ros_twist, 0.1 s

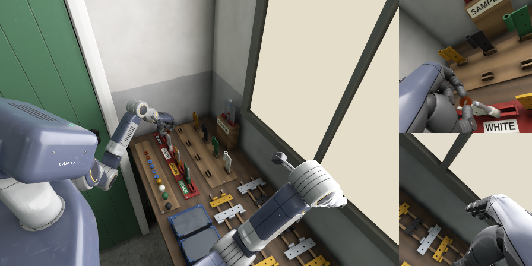R 582 -198 1170, 0 0 -100, 100 0 0, 96, tips 15 -12 123, 21 106 124, 4 106 125, -13 107 122, -28 104 102. L 490 482 985, 5 1 -100, -98 -20 -5, 6, tips 18 -32 107, 18 -60 108, 7 -45 65, -10 -41 58, -22 -41 52. Base. Camera 134 -327 1749, 42 63 -66, 83 -55 0

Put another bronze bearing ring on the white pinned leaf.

right_twist: {linear: {x: 0.000, y: 0.000, z: 0.000}, angular: {x: 0.00, y: 0.00, z: 0.00}}
right_gripper: {position: 0.096}
right_thumb: {thumb_x: 0.000, thumb_y: 0.000, thumb_z: 0.000}
right_index: {index_x: 0.000, index_y: 0.000, index_z: 0.000}
right_middle: {middle_x: 0.000, middle_y: 0.000, middle_z: 0.000}
right_ring: {ring_x: 0.000, ring_y: 0.000, ring_z: 0.000}
right_little: {little_x: 0.000, little_y: 0.000, little_z: 0.000}
left_twist: {linear: {x: 0.001, y: -0.004, z: 0.001}, angular: {x: 0.00, y: 0.00, z: 0.00}}
left_gripper: {position: 0.000}
left_thumb: {thumb_x: 0.000, thumb_y: 0.000, thumb_z: 0.000}
left_index: {index_x: 0.000, index_y: 0.000, index_z: 0.000}
left_middle: {middle_x: 0.000, middle_y: 0.000, middle_z: 0.000}
left_ring: {ring_x: 0.000, ring_y: 0.000, ring_z: 0.000}
left_little: {little_x: 0.000, little_y: 0.000, little_z: 0.000}
cmd_vel: {linear: {x: 0.000, y: 0.000}, angular: {z: 0.00}}
